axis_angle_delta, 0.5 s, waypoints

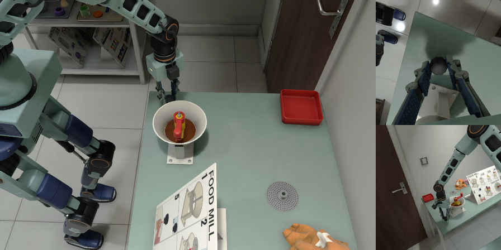R 441 153 58, 0 0 -100, 75 66 0, 32. Camera 614 -530 888, -9 57 -82, 99 14 -2

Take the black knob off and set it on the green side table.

position: 0.0 -0.1 -2.6; rotation: 0.17 -0.55 -0.82 0.3; gripper: 0.0
